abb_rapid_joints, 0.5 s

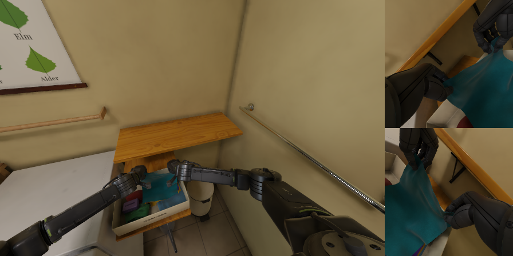R joints 47 31 -74 91 11 -49 61, 586 -73 138, 23 6 -97, 94 25 24, 0, tips 13 40 102, 18 47 105, 3 46 104, -11 42 102, -24 44 92. L joints 56 32 -83 91 15 -49 67, 594 67 154, 22 -6 -97, -94 25 -23, 0, tips 13 -42 101, 17 -49 105, 4 -46 104, -11 -44 102, -23 -45 92. Torso joints 804. Base. Head -20 35. Camera 137 -30 751, 76 -28 -58, -34 -94 0
T_ROB_R: MoveAbsJ [46.8,31.4,-73.6,91.0,10.7,-48.8,60.7], vmax, fine, tool0;
T_ROB_R: g_MoveTo 0.0;
T_ROB_R: Set_thumb [12.6,39.7,101.8];
T_ROB_R: Set_index [17.7,46.8,104.9];
T_ROB_R: Set_middle [3.2,45.8,104.0];
T_ROB_R: Set_ring [-10.8,42.1,101.9];
T_ROB_R: Set_little [-23.6,43.8,92.0];
T_ROB_L: MoveAbsJ [55.7,31.9,-82.7,91.1,14.6,-49.2,66.8], vmax, fine, tool0;
T_ROB_L: g_MoveTo 0.0;
T_ROB_L: Set_thumb [12.9,-41.6,100.5];
T_ROB_L: Set_index [17.1,-49.1,105.2];
T_ROB_L: Set_middle [3.6,-45.7,103.8];
T_ROB_L: Set_ring [-10.8,-43.7,102.1];
T_ROB_L: Set_little [-23.2,-44.9,91.7];
Set_torso [804.1];
Set_base [0.0,0.0,0.0];
Set_head [-20.1,35.5];

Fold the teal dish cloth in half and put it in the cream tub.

T_ROB_R: MoveAbsJ [46.8,26.9,-73.7,79.6,10.4,-41.8,59.3], vmax, fine, tool0;
T_ROB_R: Set_thumb [15.2,53.4,94.8];
T_ROB_R: Set_index [16.7,34.7,99.9];
T_ROB_R: Set_middle [3.2,42.1,102.3];
T_ROB_R: Set_ring [-10.8,42.0,101.9];
T_ROB_R: Set_little [-23.1,44.6,92.0];
T_ROB_L: MoveAbsJ [54.6,27.9,-82.6,81.1,13.6,-42.9,65.8], vmax, fine, tool0;
T_ROB_L: Set_thumb [14.8,-52.1,95.4];
T_ROB_L: Set_index [16.6,-36.6,100.2];
T_ROB_L: Set_middle [3.8,-43.2,102.7];
T_ROB_L: Set_ring [-10.8,-44.2,101.9];
Set_base [-0.1,0.0,0.0];
